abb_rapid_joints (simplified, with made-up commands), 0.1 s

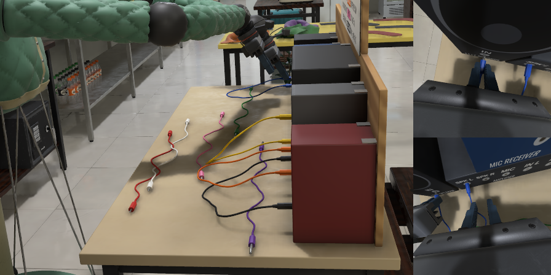R joints 82 -12 -94 66 -127 79 -97, 838 389 120, 50 0 -87, 1 -100 0, 23. L joints 78 65 -94 91 67 -49 35, 885 539 60, 50 0 -87, 0 -100 0, 11. Torso joints 686. Base. Camera 946 -1605 567, -16 93 -32, 99 15 -7
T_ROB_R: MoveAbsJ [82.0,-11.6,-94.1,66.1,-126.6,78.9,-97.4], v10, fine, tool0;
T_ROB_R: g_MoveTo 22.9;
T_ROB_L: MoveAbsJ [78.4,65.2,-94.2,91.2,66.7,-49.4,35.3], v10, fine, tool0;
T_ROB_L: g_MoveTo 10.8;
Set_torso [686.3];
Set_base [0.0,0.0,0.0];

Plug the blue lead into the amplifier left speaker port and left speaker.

T_ROB_R: MoveAbsJ [82.0,-11.6,-94.0,66.1,-126.5,79.0,-97.5], v10, fine, tool0;
T_ROB_L: MoveAbsJ [79.4,64.4,-95.4,90.1,67.5,-48.8,34.8], v50, fine, tool0;
T_ROB_L: g_MoveTo 0.0;
Set_torso [685.2];
Set_base [0.1,0.1,0.0];
